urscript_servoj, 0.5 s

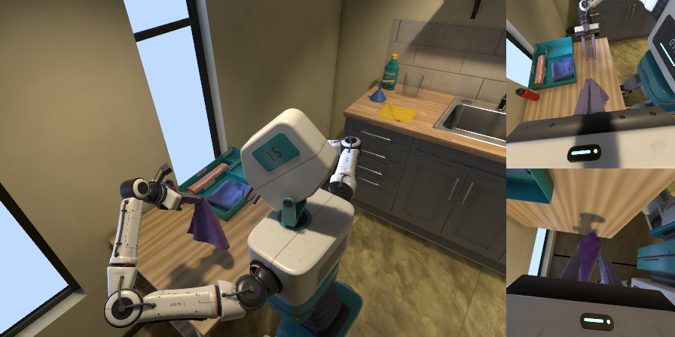R joints 95 74 -100 110 -31 56 102, 407 -150 206, 0 88 -47, -100 0 0, 39. L joints 108 54 -71 99 134 -83 -32, 411 109 398, 1 -71 -70, -100 -1 0, 3. Torso joints 329. Base. Camera -289 524 1132, 55 -56 -62, -75 -66 -7
servoj([1.6543, 1.2958, -1.7511, 1.9148, -0.5335, 0.9855, 1.7887]) # right
rq_move(178) # right
servoj([1.8900, 0.9376, -1.2413, 1.7221, 2.3355, -1.4480, -0.5601]) # left
rq_move(249) # left
set_torso([0.329])
set_base([0.000, 0.000, 0.0000])

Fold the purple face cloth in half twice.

servoj([1.8901, 0.9384, -1.2412, 1.7230, 2.3348, -1.4469, -0.5590]) # left
rq_move(255) # left
set_base([0.000, 0.000, 0.0002])
